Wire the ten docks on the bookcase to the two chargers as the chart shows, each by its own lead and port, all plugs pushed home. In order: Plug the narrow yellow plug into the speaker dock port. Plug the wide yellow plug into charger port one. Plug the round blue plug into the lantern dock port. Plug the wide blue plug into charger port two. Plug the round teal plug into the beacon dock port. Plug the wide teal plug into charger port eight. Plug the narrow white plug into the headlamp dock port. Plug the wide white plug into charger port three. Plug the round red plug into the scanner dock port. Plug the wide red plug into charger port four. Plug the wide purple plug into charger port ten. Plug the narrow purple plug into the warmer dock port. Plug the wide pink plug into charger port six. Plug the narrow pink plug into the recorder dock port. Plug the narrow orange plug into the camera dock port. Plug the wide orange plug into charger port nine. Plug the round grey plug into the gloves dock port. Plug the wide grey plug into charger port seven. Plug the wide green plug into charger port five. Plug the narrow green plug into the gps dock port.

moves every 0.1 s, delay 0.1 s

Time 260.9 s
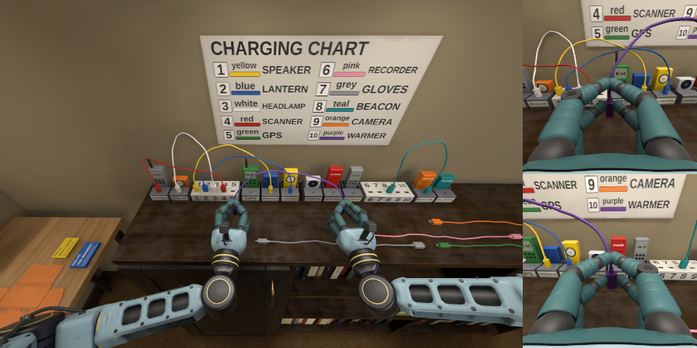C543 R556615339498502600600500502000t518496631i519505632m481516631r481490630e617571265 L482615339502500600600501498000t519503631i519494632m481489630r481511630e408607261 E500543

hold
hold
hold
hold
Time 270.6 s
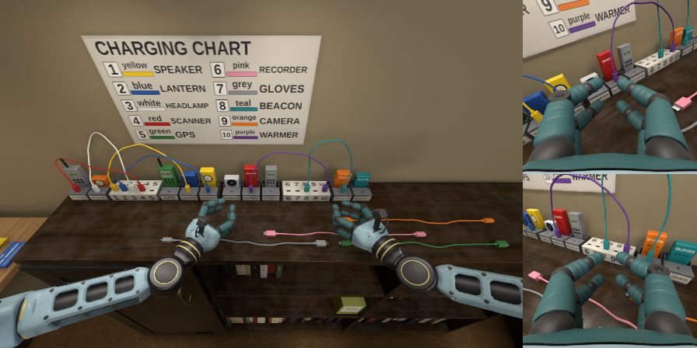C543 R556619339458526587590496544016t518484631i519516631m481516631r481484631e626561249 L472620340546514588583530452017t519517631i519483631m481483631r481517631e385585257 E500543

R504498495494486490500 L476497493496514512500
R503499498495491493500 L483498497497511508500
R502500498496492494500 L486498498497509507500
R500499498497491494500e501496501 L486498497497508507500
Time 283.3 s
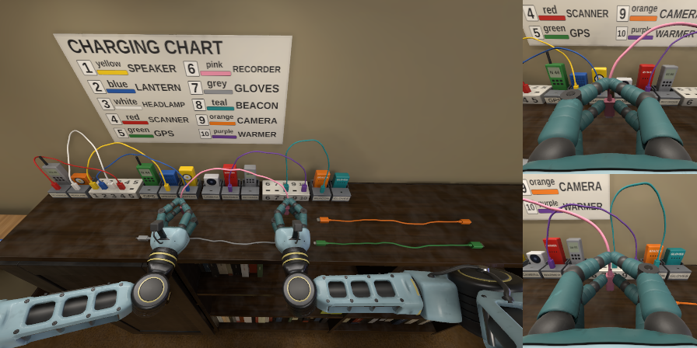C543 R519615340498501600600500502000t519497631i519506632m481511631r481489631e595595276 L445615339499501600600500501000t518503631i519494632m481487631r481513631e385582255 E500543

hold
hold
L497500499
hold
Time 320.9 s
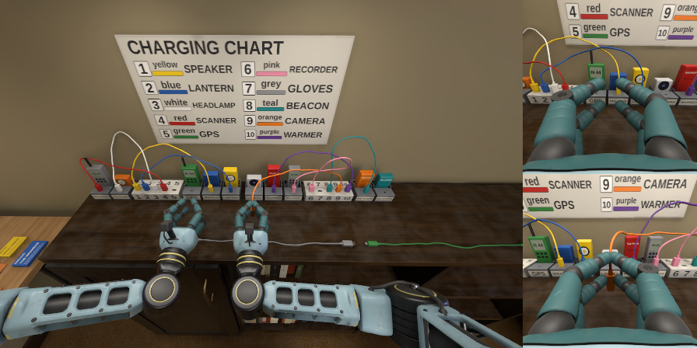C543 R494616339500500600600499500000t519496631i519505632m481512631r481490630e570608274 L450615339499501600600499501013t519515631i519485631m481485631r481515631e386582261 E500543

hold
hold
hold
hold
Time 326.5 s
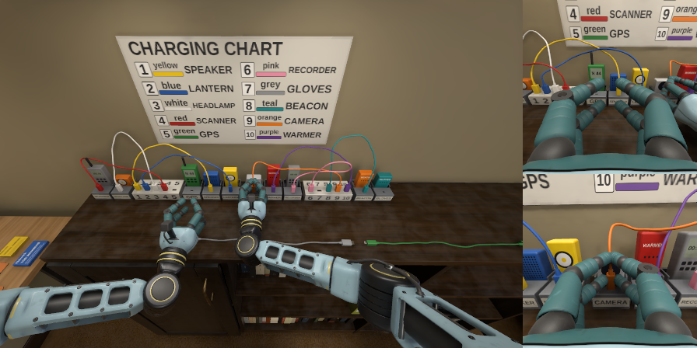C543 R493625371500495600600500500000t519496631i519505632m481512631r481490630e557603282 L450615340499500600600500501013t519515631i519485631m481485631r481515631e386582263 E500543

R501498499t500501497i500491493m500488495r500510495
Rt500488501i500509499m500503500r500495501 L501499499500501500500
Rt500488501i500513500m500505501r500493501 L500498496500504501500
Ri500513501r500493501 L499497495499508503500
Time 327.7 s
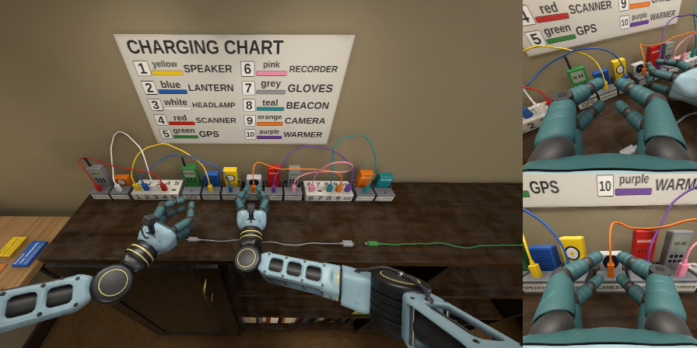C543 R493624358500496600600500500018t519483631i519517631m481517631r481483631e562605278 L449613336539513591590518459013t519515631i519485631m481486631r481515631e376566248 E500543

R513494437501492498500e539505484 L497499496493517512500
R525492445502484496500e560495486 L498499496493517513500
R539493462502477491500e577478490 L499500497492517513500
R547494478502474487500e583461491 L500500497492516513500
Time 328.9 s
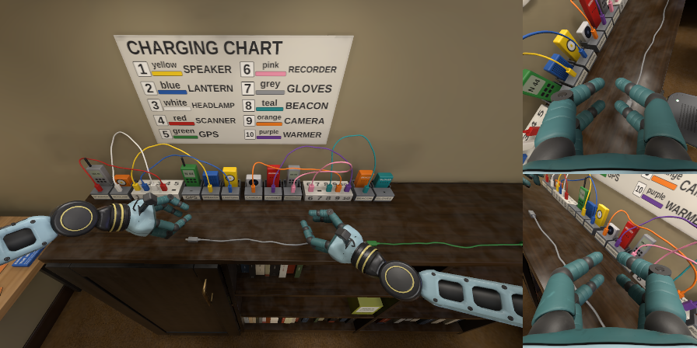C543 R536618330438526574562458567018t519483631i519517631m481517631r481483631e624568253 L446616333564563545536526411013t519515631i519485631m481486631r481515631e374558245 E500543

R517499500496494492500 L500502499496504505500
R514499500497495493500 L499502499497503504500
R513499500497495494500 L499501499497503504500
R513499500497495494500 L500500498498503503500
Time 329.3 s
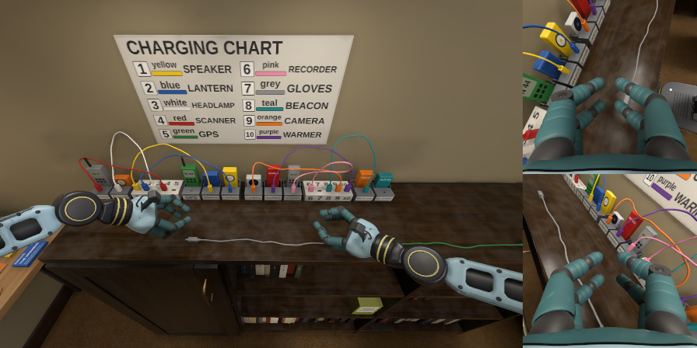C543 R543618330436537567551456573018t519483631i519517631m481517631r481483631e627562246 L446618332562569538530524408013t519515631i519485631m481486631r481515631e375559248 E500543

R512499499497495494500e502491497 L501500498498503504500
R512498499497496494500e502491498 L500501498498503504500e501505506
R514499500495495493500e502489499 L500502498497503505500
R516500500494494492500e502492497 L499503498496503505500
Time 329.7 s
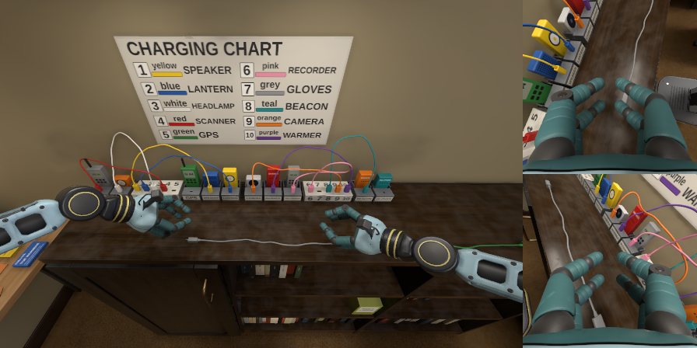C543 R547618330434544562543455578018t519483631i519517631m481517631r481483631e627559245 L446618332560573533525522406013t519515631i519485631m481486631r481515631e375560250 E500543

R517501500493494491500e501495497 L500502499495503506500
R517501500493493490500e501497498 L500502498495504507500
R519501500492493489500e501497501 L500502498495504508500
R522502500487491486500 L500504498494505511500
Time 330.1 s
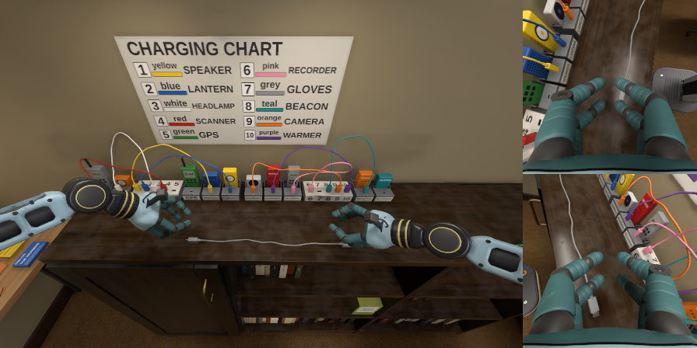C543 R553619330436556552531458585018t519483631i519517631m481517631r481483631e627557243 L446620332555579526519518404013t519515631i519485631m481486631r481515631e376561253 E500543

R525503500482490482500 L500506498492506515500
R524504500479490478500 L500507497491507518500
R520505500479492476500 L500507498491506519500
R515506499480494474500 L500506498492505520500
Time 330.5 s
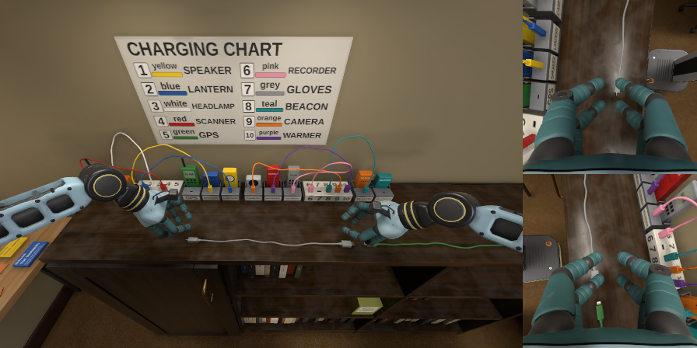C543 R562621329446579530512473595018t519483631i519517631m481517631r481483631e627555248 L445622331541590514508511401013t519515631i519485631m481486631r481515631e379563260 E500543

R511506497482496472500e484479543 L500506497493504521500e509502519
R507506496484498470500e481479545 L501506496494504521500e518504529
R505506496487499469500e478483544 L501507497495503521500
R502506497490500473500 L501506498496503519500
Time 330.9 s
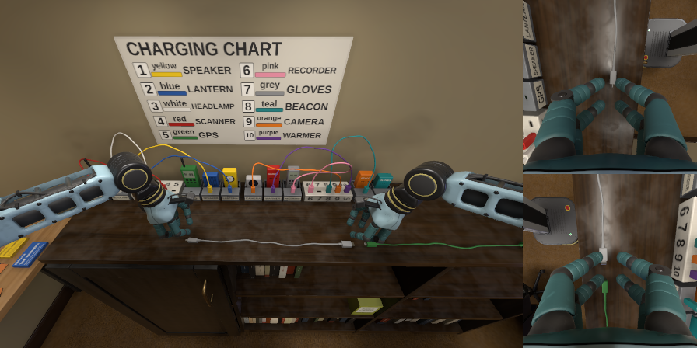C543 R567624328476597508502492600018t519483631i519517631m481517631r481483631e622549261 L445625329517598503501503400013t519515631i519485631m481486631r481515631e384563269 E500543

R500504498493501478500 L501504498497502515500
R499503498496500487500 L501502498498501509500
R499501497499500494500
hold
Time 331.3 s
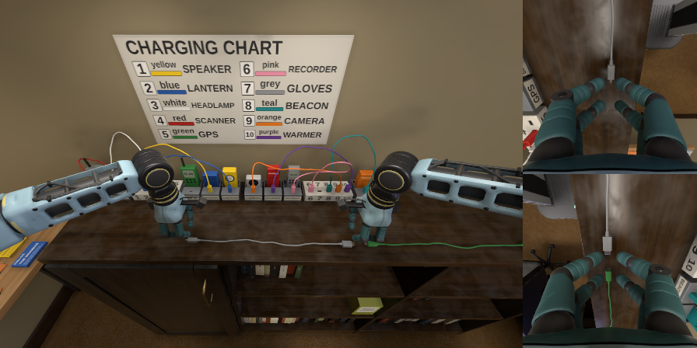C543 R568626327500600500501500600018t519483631i519517631m481517631r481483631e616545272 L445626329500600499499499400013t519515631i519485631m481486631r481515631e389564276 E500543

R499499498
hold
hold
hold
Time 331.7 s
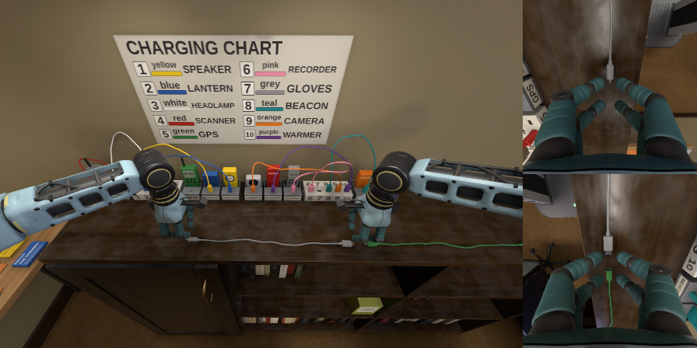C543 R568626327501600500501500600018t519483631i519517631m481517631r481483631e615545273 L445626329500600499499499400013t519515631i519485631m481486631r481515631e389564277 E500543

R499500499 L499500499
R498501498
hold
R499500499 L499500499
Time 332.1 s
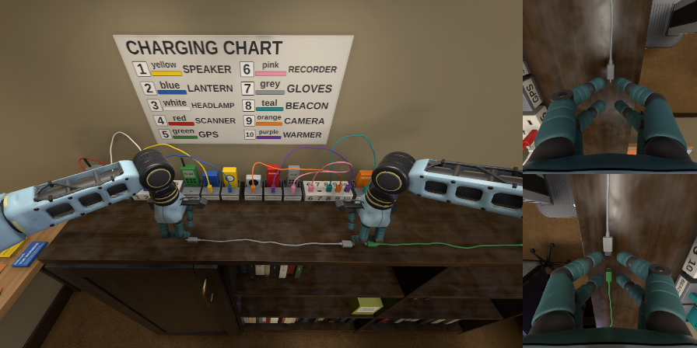C543 R567626327501600500501500600018t519483631i519517631m481517631r481483631e615545273 L444626329500600499499499400013t519515631i519485631m481486631r481515631e389564277 E500543

hold
hold
hold
R491505498t500497500i500502500m500502500r500497500 L508505498t500503500i500497500m500497500r500503500
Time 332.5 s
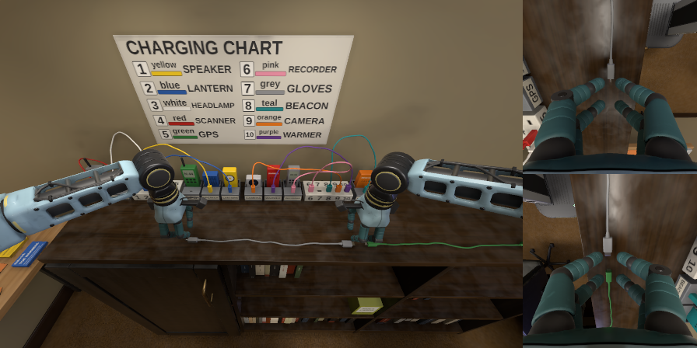C543 R567626327501600500501500600018t519483631i519517631m481517631r481483631e615545273 L444627329500600499499499400013t519515631i519485631m481486631r481515631e389564277 E500543

R482512497 L517511497501501500500
R474520497i500502500 L526519497r500502500
R471524498 L529524498
R478523499500500501500 L522523498
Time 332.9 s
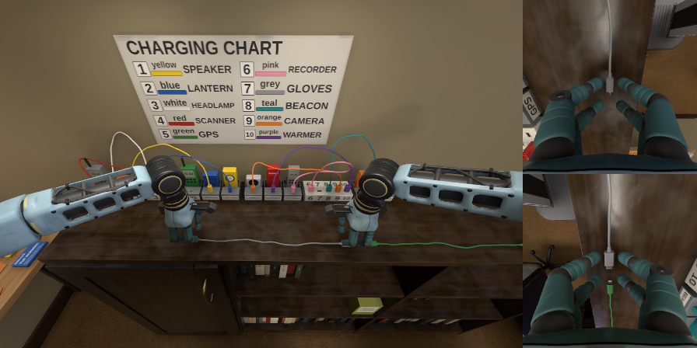C543 R561631327501600500501500600022t519480631i519519631m481519631r481481631e612546277 L451631329500600500498500400019t519518631i519483631m481483631r481517631e392566279 E500543

R488519498 L511519498
R496513498 L503513498
R499509498e495501505 L500510498
R500505498e497500503
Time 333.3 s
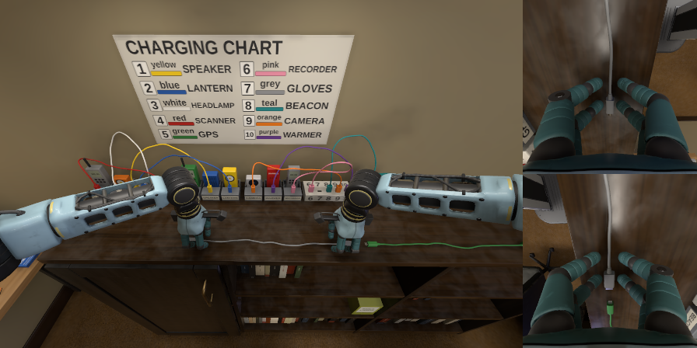C543 R556638327501600499501501600023t519480631i519519631m481519631r481480631e608549281 L455638328500600500498500400019t519518631i519482631m481483631r481517631e396570282 E500543

L500502499
hold
hold
Rt500505500i500495500m500495500r500505500 Lt500495500i500505500m500505500r500495500
hold
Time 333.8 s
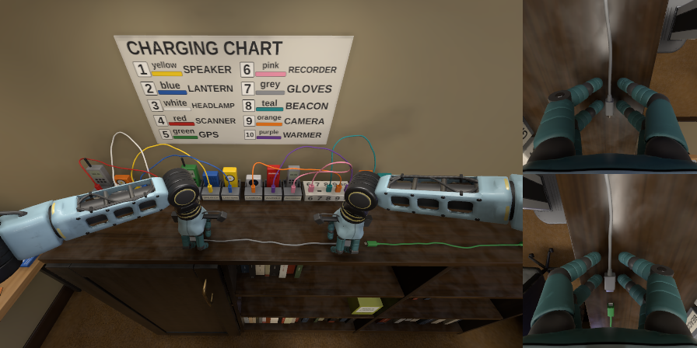C543 R556639327500600500501500600023t519480631i519519631m481519631r481481631e608549282 L455639329500600500498500400019t519517631i519483631m481483631r481517631e396570282 E500543

Rt500505500i500495500m500495500r500505500 Lt500495500i500505500m500505500r500495500
Rt500505500i500495500m500495500r500505500 Lt500495500i500505500m500505500r500495500
Rt500505500i500495500m500494500r500505500 Lt500495500i500505500m500501500r500499500
Rt500505500i500495500m500499500r500501500 Lt500495500i500505500
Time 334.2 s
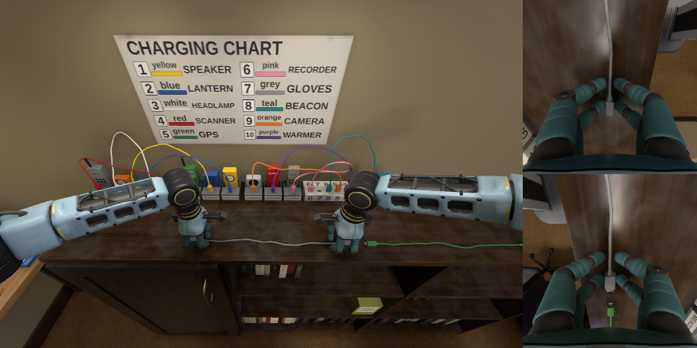C543 R556639327500600500501500600010t519487631i519513631m481516632r481485632e608549282 L455639329500600500498500400007t519511631i519489631m481487632r481514632e396570282 E500543

Rt500505500i500495500 Lt500494500i500505500r500500499
Rt500505500i500495500 Lt500498499i500501499m500502499r500498499
Rt500505500i500495500 Lt500489495i500517492m500519492r500481492
Rt500505500i500495500 Lt500479487i500531479m500534480r500467481
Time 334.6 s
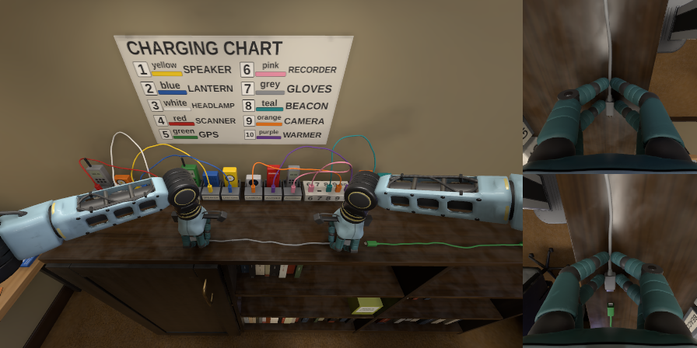C543 R556639327501600500501500600000t519492631i519508631m481516632r481485632e608549282 L455639329500600500498500400000t519507631i519492631m481487631r481514631e396570282 E500543

Rt500506500i500494500 Lt500473482i500539469m500541470r500459471
Rt500507499i500493499
Ri500492499 Lt500475483i500537470
Rt500514493i500481490m500482493r500518493 Lt500476484i500536471
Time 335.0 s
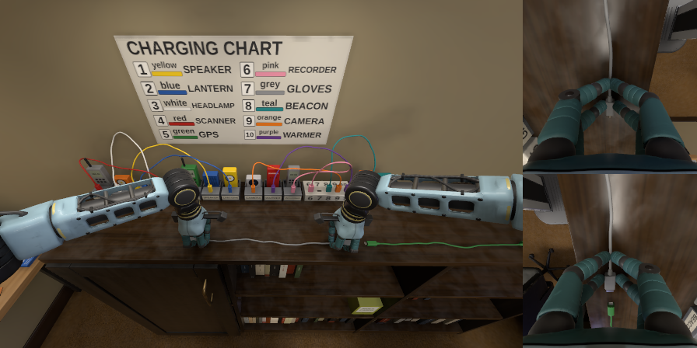C543 R556638327500600500501500600000t519494633i519508633m481516632r481485632e608549282 L455639329500600500498500400000t519505629i519495630m481489631r481511631e396570283 E500543

Rt500524485i500466477m500467482r500533482
Rt500532477i500457464m500458470r500542470
hold
Rt500529480i500459466
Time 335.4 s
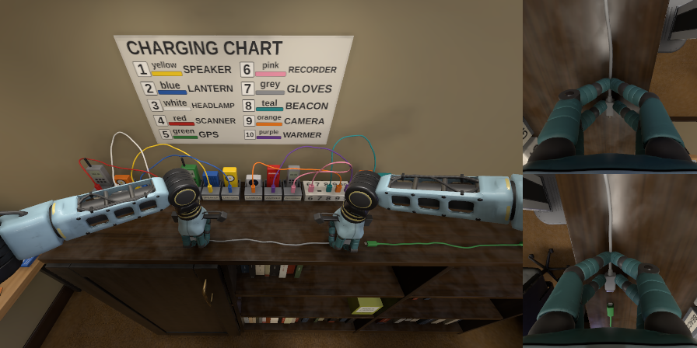C543 R556639327500600500502500600000t519497631i519506632m481514631r481487631e608549282 L455639329500600500498500400000t519505629i519495630m481489631r481511631e396570282 E500543

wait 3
R499493499 L501492499
R498484499500501501500 L501482499500500499500
R497472500501503508500 L500470500501500491500
R497468500501505517500 L497465500503500482500
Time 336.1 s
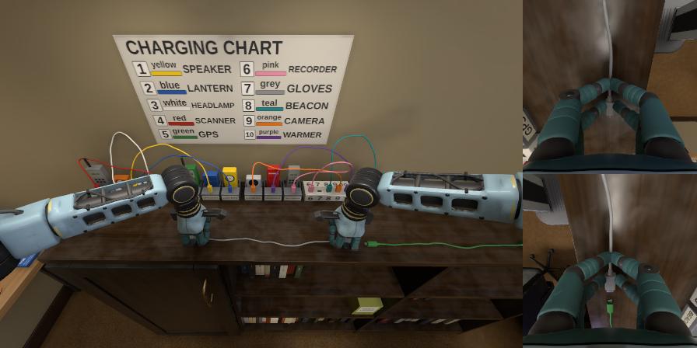C543 R556635327499600500502500600000t519497631i519506632m481514631r481487631e608548281 L455635328501600500498500400000t519505629i519495630m481489631r481511631e396569281 E500543

R497471500502506525500 L494468500504499475500
R496478501504506529500 L493475501506499471500
R492485501506506531500 L494481502508498469500
R488488501507506531500 L494484503511496469500
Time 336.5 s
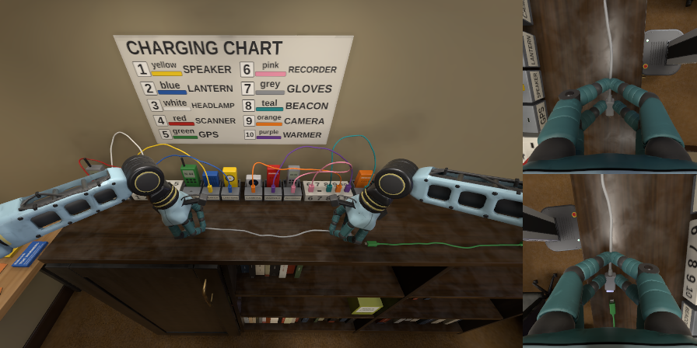C543 R553625328469595505510498600000t519497631i519506632m481514631r481487631e617550271 L454624330531595506500507400000t519505629i519495630m481489631r481511631e386567272 E500543

R488488501509507530500 L494485503514494470500
R489487502512510528500 L493486503516491472500
R489488503514513527500 L494488503518488475500
R488489503515515525500 L496491503519484477500
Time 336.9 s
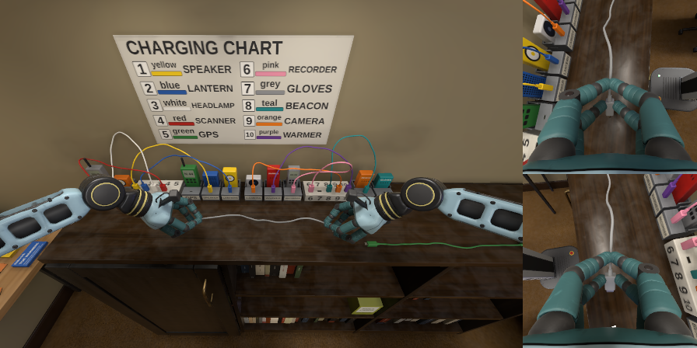C543 R548621329438576520521492597000t519497631i519506632m481514631r481487631e623555259 L453619331561575525513522403000t519505629i519495630m481489631r481511631e378565257 E500543

R486491503515518523500 L499494503519481479500
R484493504515520520500 L501496504518479481500
R481495505515523518500 L504498504516478481500
R479496505514525517500 L506499504515477481500
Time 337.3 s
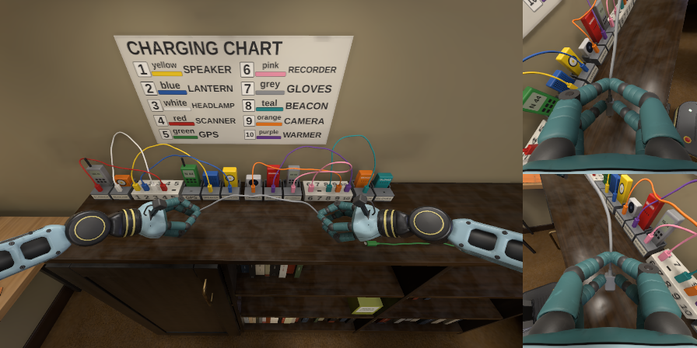C543 R542617332428551547546484587000t519497631i519506632m481514631r481487631e626558251 L453616334568549555542536417000t519505629i519495630m481489631r481511631e374562246 E500543

R476497505514526516500 L509500503514476481500
R475498505513527515500 L510501504513475481500
R474500505512527514500 L513501503511475481500
R473500506512527513500 L515501503510475480500
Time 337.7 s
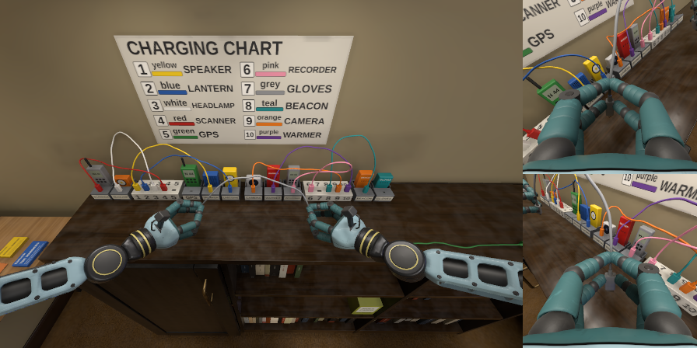C543 R534615335440527576574483565000t519497631i519506632m481514631r481487631e624562256 L456615337556522580572535440000t519505629i519495630m481489631r481511631e375566247 E500543

R473500506511528513500 L517500503508474480500
R474500505510529513500 L519500502507473481500e527547525
R475500504508530512500 L520500502504472482500
R477500503507530511500 L521500502502472483500
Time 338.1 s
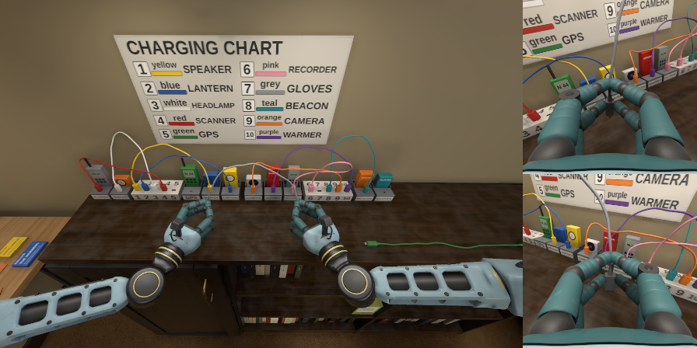C543 R525615338467508594594490534000t519497631i519506632m481514631r481487631e613574272 L462614339530503595594519470000t519505629i519495630m481489631r481511631e382581253 E500543

R481500502505526509500e447538525 L518500501500476485500
R485500500503521507500 L515500500499481488500
R491500499502513504500 L509500499499488493500
R496499498501506502500
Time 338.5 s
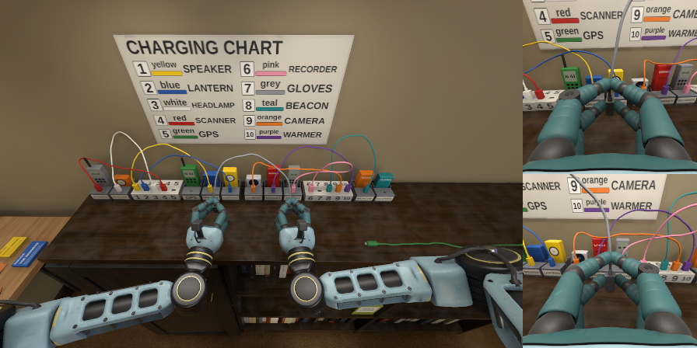C543 R520614340496501600600499504000t519497631i519506632m481514631r481487631e595588281 L467614340503500600600502497000t519505629i519495630m481489631r481511631e395596260 E500543

L502499498
hold
hold
hold
hold
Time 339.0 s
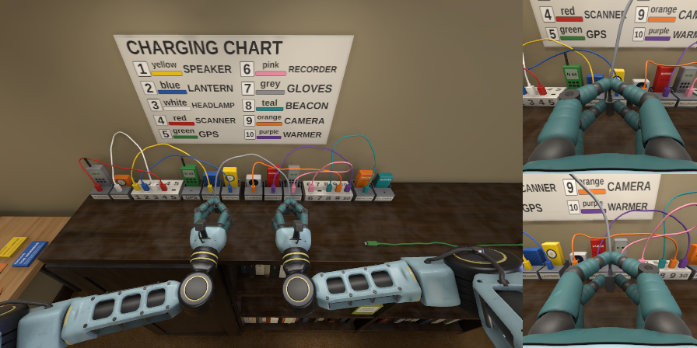C543 R519614340499501600600500501000t519497631i519506632m481514631r481487631e592590282 L468614340500500600600500500000t519505629i519495630m481489631r481511631e398598261 E500543

hold
hold
R501499499
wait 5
B500493500
B500479500
L504498499 B500464500
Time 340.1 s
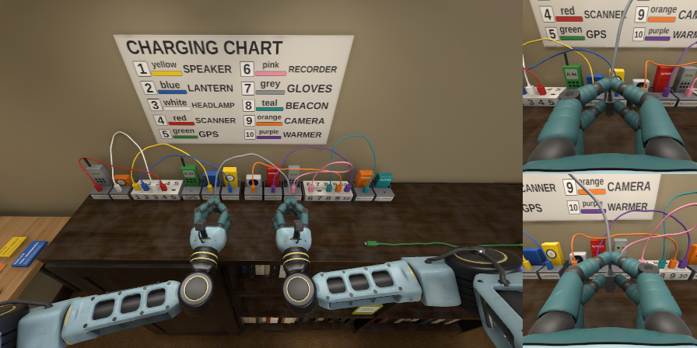C543 R520614340499501600600500501000t519497631i519506632m481514631r481487631e593590282 L468614340500500600600500500000t519505629i519495630m481489631r481511631e399598261 E500543

B500454499
B499449499
B499449500
B500455500
